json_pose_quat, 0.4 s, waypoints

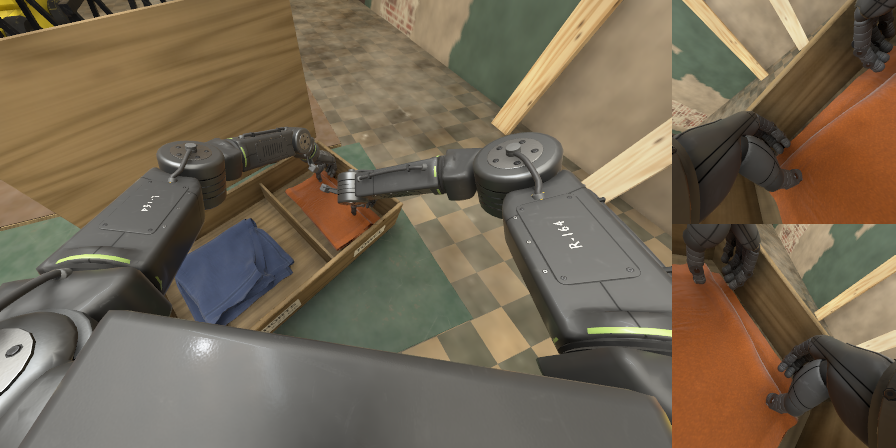R 548 0 60, -6 2 -100, 92 -38 -7, 31, tips 13 17 104, 17 61 105, 3 61 105, -10 62 103, -23 64 92. L 666 122 61, -5 4 -100, -71 70 6, 32, tips 13 -17 105, 18 -62 106, 3 -61 106, -10 -62 102, -24 -64 92. Base. Head 8 58. Camera 123 10 636, 52 7 -85, 14 -99 0
{"right": {"position": [0.548, 0.000, 0.060], "rotation": [0.027, -0.831, -0.556, 0.020], "gripper": 0.031, "thumb": [0.013, 0.017, 0.104], "index": [0.017, 0.061, 0.105], "middle": [0.003, 0.061, 0.105], "ring": [-0.010, 0.062, 0.103], "little": [-0.023, 0.064, 0.092]}, "left": {"position": [0.666, 0.122, 0.061], "rotation": [0.013, 0.387, -0.921, -0.030], "gripper": 0.032, "thumb": [0.013, -0.017, 0.105], "index": [0.018, -0.062, 0.106], "middle": [0.003, -0.061, 0.106], "ring": [-0.010, -0.062, 0.102], "little": [-0.024, -0.064, 0.092]}, "base": [0.000, 0.000, 0.000], "head": [0.139, 1.011]}

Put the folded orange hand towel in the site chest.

{"right": {"position": [0.550, -0.002, 0.032], "rotation": [0.026, -0.831, -0.555, 0.019], "gripper": 0.032, "middle": [0.003, 0.061, 0.106], "ring": [-0.010, 0.063, 0.103]}, "left": {"position": [0.669, 0.119, 0.032], "middle": [0.003, -0.062, 0.106], "little": [-0.023, -0.064, 0.092]}}
